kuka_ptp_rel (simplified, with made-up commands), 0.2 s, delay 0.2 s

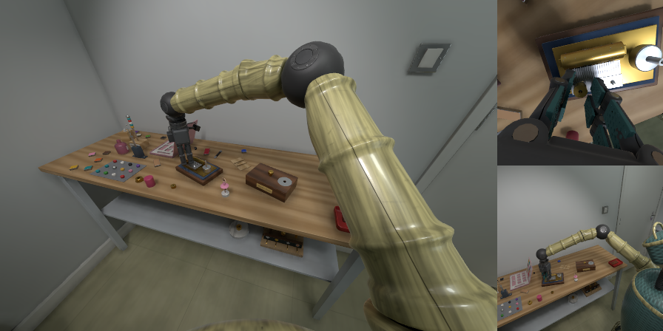R joints 124 -6 57 72 137 72 126, 768 253 74, 1 2 -100, -92 -40 -1, 27. Torso joints 401. Head -2 35. Camera 139 -3 467, 82 -2 -57, -3 -100 0

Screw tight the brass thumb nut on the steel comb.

PTP_REL {A1 -2.26, A2 1.06, A3 3.50, A4 -0.20, A5 -3.67, A6 2.26, A7 -20.27}
